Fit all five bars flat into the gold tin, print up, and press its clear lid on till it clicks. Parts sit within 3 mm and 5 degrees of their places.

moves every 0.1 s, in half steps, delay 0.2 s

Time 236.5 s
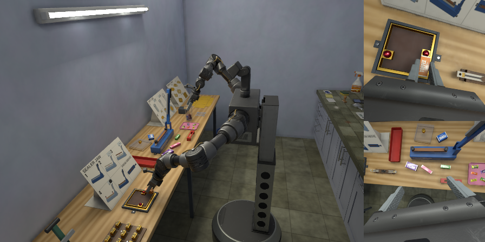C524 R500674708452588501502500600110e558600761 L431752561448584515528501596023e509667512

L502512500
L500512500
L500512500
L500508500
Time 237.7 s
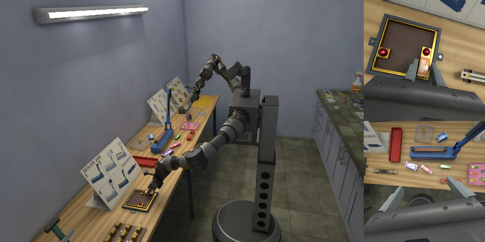C524 R500674708452588501502500600110e558600761 L431756561448584515528501596031e508669512

L500478500
L501458504500502500510
L507448530500504500500
L514456559500504498525
L520466588500506498500
L525478604498508498518e457490541
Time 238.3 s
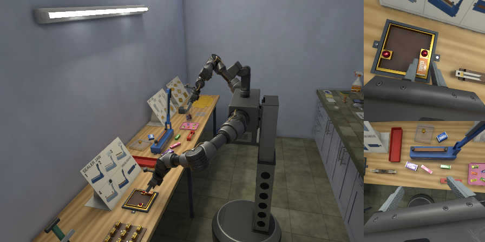C524 R500674708452588501502500600110e558600761 L432750563448584515529501596040e509667512

L528486610498510498500
L528490610498508498515
L528492610500508498500
L526494610500508498510
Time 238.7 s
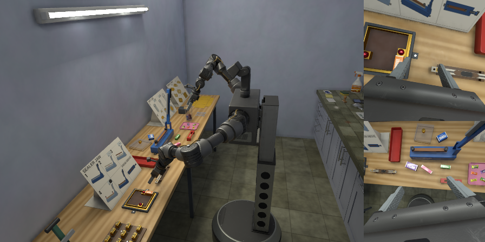C524 R500675708452588501502500600110e558600761 L437745582450585518534501594072e501665519

L528496612500510498500
L527496614498510500508e447498584
L528498612498510500500e452500591
L526498612500508498505e457500596
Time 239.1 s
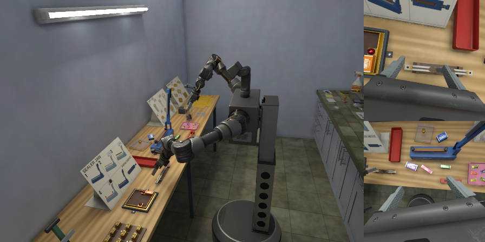C524 R500674708452588501502500600110e558600761 L442744604452585520540500592095e491666532

L528502612500508498500e461504597
L526504612500508500500e467506602
L528506612500510500500e473508601
L526506612500510498500e479504602
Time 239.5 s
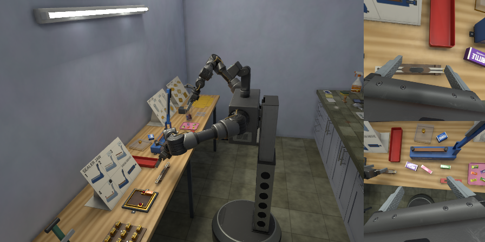C524 R500674708452588501502500600110e558600761 L448743626454586523545500589108e482666551

L526508610500510498500
L524510610500508500500
L526512612500508500500
L522512609500508500500
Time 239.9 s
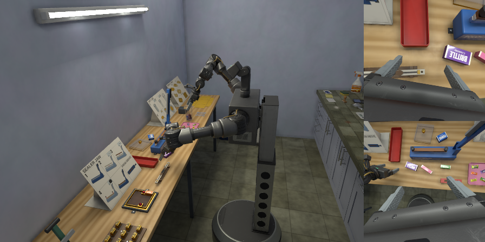C524 R500675708452588501502500600110e558600761 L453745649456586526551500586108e478667572

L516514600500508500500
L508516585500506500500
L500516561500504500500
L494514536
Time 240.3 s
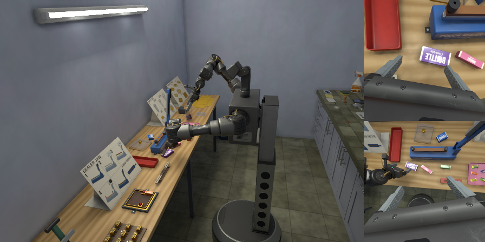C524 R500675708452588501502500600110e558600761 L457748671458586528556500583108e478670592

L495508515502502500500
L499504506
hold
hold
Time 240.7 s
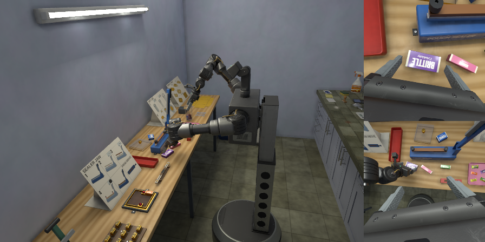C524 R500675708452588501502500600110e558600761 L457750680459586529557500582108e480673601

hold
L493518503
L487536506
L487544508498498500500
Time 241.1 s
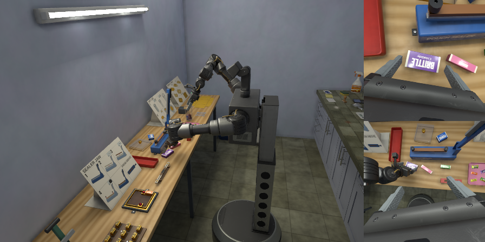C524 R500674708452588501502500600110e558600761 L457751680459586529558500582108e480673600

L488534508
L495520505500500500500
hold
hold
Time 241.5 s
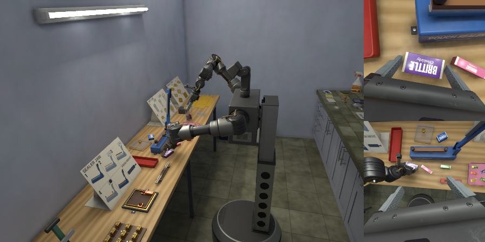C524 R500675708452588501502500600110e558600761 L454759681459587528557501582108e482677603

L500500498500500500486
L500500500
hold
hold
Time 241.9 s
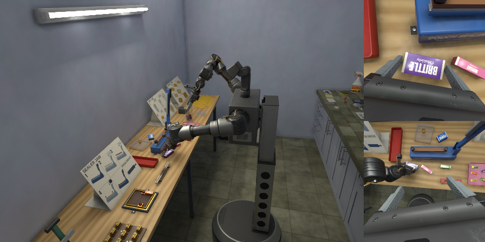C524 R500674708452588501502500600110e558600761 L454759681459586529557500582108e482678603

hold
hold
L500478500
L501454496500500500490
L495430483
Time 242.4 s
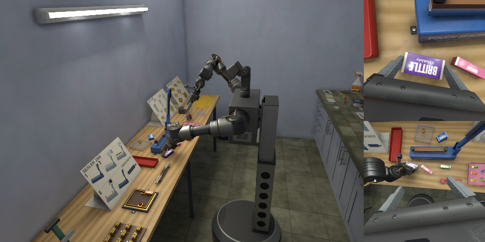C524 R500675708452588501502500600110e558600761 L454759681459586529557500582102e482678603

L488426462500496500500
L475440431500494500500
L467460407500492500500e486468416
L462476390500492500500e490476401
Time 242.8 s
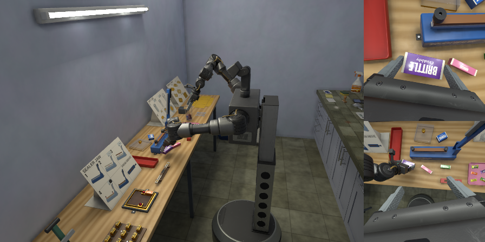C524 R500675708452588501502500600110e558600761 L453746677458586528556500583102e479671599

L460482388500492500500e497482400
L460488388498492500500e500484401
L462490388498492500500
L462490390500492500500
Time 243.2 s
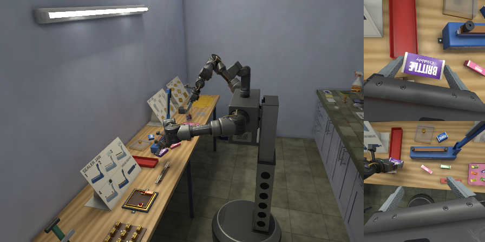C524 R500675708452588501502500600110e558600761 L445741655457586526552500586102e477666580

L462492388500492500500
L462494388500492500500
L462496386500492500500
L462498390500492500500
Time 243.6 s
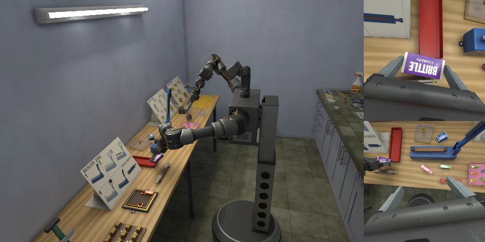C524 R500674708452588501502500600110e558600761 L437739633455586523547500588102e479664561

L460500388500492500500
L462502390500492500500e530490428
L462502388500490500500e531490434
L462502390500492500500
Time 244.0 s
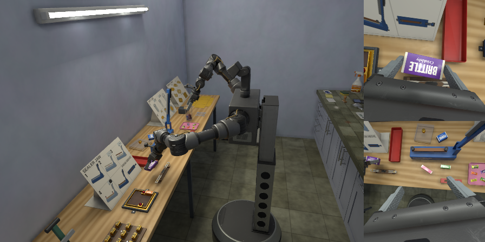C524 R500675708452588501502500600110e558600761 L429739611454587521542500591102e485664544

L462504388500492500500
L462510388500492502500
L462508388500490502500
L462510390500492502500
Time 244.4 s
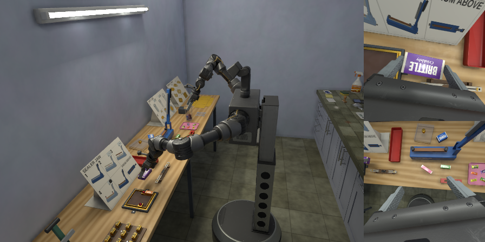C524 R500674708452588501502500600110e559600761 L421740588454587518537500593102e491663532

L463512392500492500500
L468516401500492500500
L472520416500492502500
L482526448500496502500
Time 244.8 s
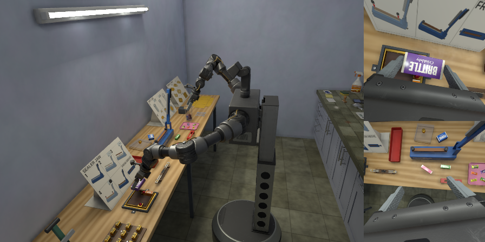C524 R500674708452588501502500600110e559600761 L413743566452587516531500595102e496664525

L492528476
L499516496
hold
L502498502
